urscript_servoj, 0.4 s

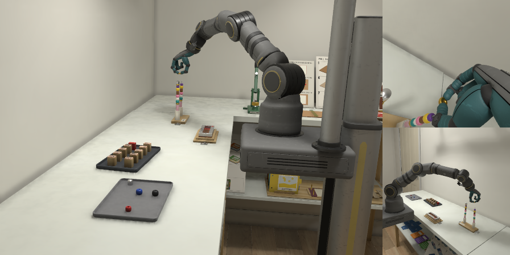R joints 44 46 -23 56 45 55 -52, 449 -460 995, 0 0 -100, 92 -39 0, 2, tips 15 29 90, 16 49 92, 5 38 52. Torso joints 516. Base. Camera 182 1262 1174, 12 -97 -23, -99 -13 3
servoj([0.7716, 0.7977, -0.4090, 0.9764, 0.7931, 0.9624, -0.9061])
rq_move(249)
set_thumb([0.015, 0.029, 0.090])
set_index([0.016, 0.049, 0.092])
set_middle([0.005, 0.038, 0.052])
set_torso([0.516])
set_base([0.000, 0.000, 0.0000])

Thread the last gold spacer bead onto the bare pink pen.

servoj([0.8167, 0.8541, -0.4044, 0.9042, 0.8044, 0.9732, -0.9087])
rq_move(255)
set_thumb([0.015, 0.034, 0.088])
set_index([0.016, 0.045, 0.090])
